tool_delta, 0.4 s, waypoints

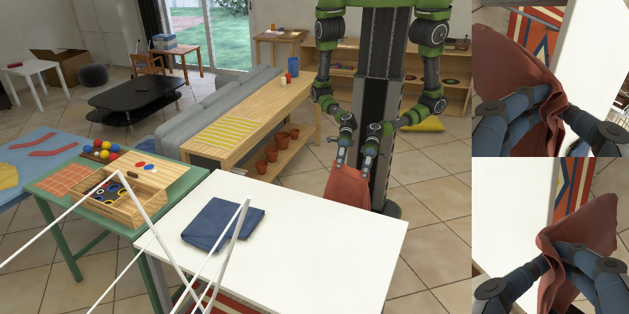R 398 948 1404, -30 78 -54, 23 61 76, 0, tips 0 -5 145, 12 10 148, -12 11 148. L 500 970 1341, -34 74 -58, -23 -67 -71, 0, tips 0 7 145, 12 -8 147, -12 -7 148. Base. Camera 1852, -5 52 85, 100 9 0

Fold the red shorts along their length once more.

R489505514493499500500t500531479i500473485m500474486 L511496513506501499500t500471481i500524487m500527485 B500500500
